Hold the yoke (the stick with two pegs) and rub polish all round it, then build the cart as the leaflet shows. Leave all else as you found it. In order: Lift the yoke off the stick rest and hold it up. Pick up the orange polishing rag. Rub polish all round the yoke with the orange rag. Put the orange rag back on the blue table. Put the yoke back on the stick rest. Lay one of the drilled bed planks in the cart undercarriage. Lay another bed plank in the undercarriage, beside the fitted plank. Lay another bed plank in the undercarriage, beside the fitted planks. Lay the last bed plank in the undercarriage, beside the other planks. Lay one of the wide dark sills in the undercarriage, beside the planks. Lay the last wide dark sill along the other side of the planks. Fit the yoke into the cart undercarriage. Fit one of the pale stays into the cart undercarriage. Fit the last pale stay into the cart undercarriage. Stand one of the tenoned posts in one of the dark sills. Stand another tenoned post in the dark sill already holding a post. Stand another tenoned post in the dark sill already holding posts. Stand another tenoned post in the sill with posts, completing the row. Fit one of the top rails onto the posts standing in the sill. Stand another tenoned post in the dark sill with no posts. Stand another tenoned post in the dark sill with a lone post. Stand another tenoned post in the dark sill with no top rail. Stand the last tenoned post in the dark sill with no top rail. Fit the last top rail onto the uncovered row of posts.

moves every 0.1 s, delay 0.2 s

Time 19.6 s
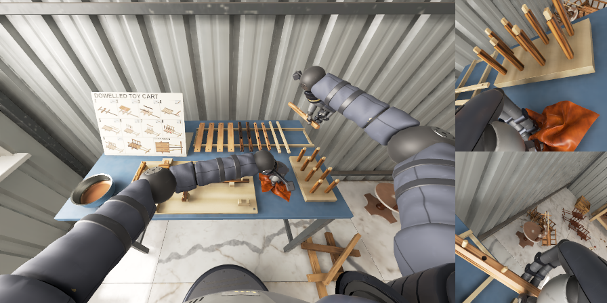C546 R595597389500600500597500525012t515533624i524560625m506560625r490543556l478542551e606558310 L553641340500600500418500443000t515463625i520449626m504451625r488453622l472410609e456587305

Ll500502501
hold
hold
Ll500499500
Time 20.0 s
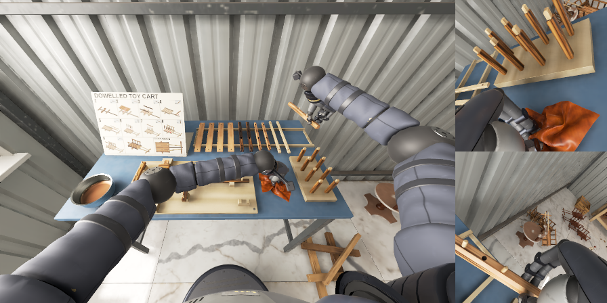C546 R595597389500600500597500525012t515533624i524560625m506560625r490543556l478542551e606558310 L553641340500600500418500443000t515462625i521449626m505451626r488453622l472412610e456587305

hold
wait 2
R486497491498497505500 L500487499
R471494482495493510500e505497497 L499473499
R465493477493492513500e506497496 L497463500e495477510
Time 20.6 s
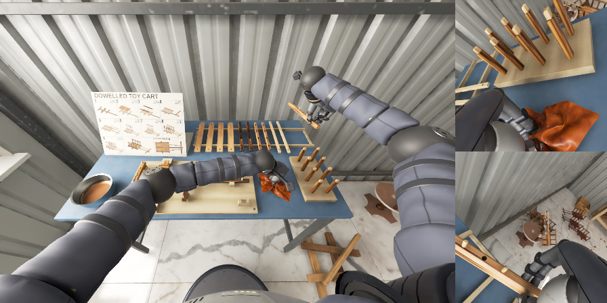C546 R592596387497600499596503527012t515533624i524560625m506560625r490543556l478542551e606558309 L553639340500600500418500443000t515462625i521449626m505451626r488453622l472412610e455587306

R464493476493491515500e505498496 L494460500e492470512
R464493477493491516500e506493496 L485459499499501500500e483470511
R465494478492491515500e505487496 L474460498e473482507
R465494479492491515500e503490498 L463465498500501500500e464491503
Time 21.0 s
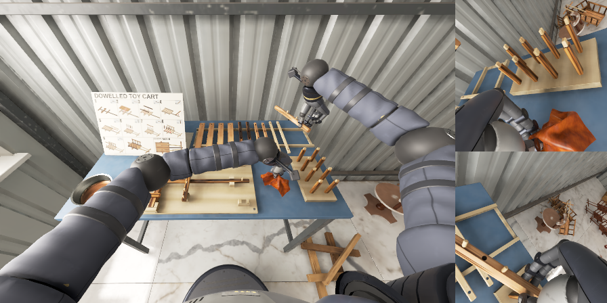C546 R574593376475596486588529538012t515533624i524560625m506560625r490543556l478542551e608557308 L548620340500600500418500443000t515462625i521449626m505451626r488453622l472412610e450576310

R466494480492490516500e502497499 L455472497500502500500e459491501
R467494480492490516500e502496499 L451478497
R468495480492491516500e501496500 L450483497499502501500
R468495481492491516500 L449487496
